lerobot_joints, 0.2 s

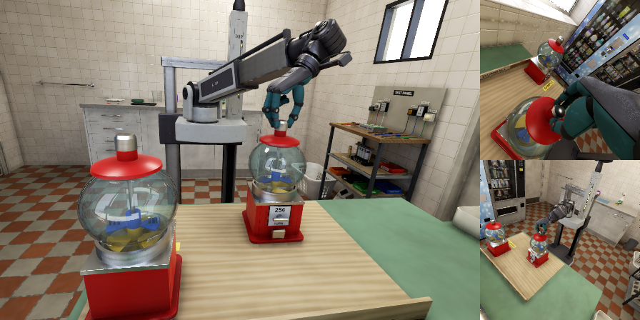R joints -26 105 205 -38 -111 94, 679 188 311, 1 0 -100, 18 -98 0, 24, tips 15 29 122, 24 68 123, 6 67 123, -8 29 64, -17 31 57. Torso joints 655. Base. Camera 1234 -17 401, -93 17 -32, 16 98 6
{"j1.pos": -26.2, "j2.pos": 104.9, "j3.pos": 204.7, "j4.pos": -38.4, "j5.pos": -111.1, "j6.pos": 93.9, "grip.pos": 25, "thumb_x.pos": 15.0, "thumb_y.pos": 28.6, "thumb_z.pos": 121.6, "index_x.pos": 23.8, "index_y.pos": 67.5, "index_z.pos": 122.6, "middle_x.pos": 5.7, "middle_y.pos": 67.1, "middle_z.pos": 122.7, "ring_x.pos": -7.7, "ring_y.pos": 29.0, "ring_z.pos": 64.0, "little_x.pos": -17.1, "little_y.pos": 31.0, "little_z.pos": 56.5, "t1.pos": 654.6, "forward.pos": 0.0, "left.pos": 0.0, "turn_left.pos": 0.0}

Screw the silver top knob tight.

{"j1.pos": -26.2, "j2.pos": 105.1, "j3.pos": 200.5, "j4.pos": -38.1, "j5.pos": -109.8, "j6.pos": 91.2, "grip.pos": 10, "thumb_x.pos": 16.0, "thumb_y.pos": 33.6, "thumb_z.pos": 120.6, "index_x.pos": 23.8, "index_y.pos": 64.5, "index_z.pos": 122.6, "middle_x.pos": 5.7, "middle_y.pos": 64.1, "middle_z.pos": 121.7, "ring_x.pos": -7.9, "ring_y.pos": 29.2, "ring_z.pos": 62.5, "little_x.pos": -16.2, "little_y.pos": 30.2, "little_z.pos": 57.7, "t1.pos": 654.6, "forward.pos": 0.0, "left.pos": 0.1, "turn_left.pos": 0.0}
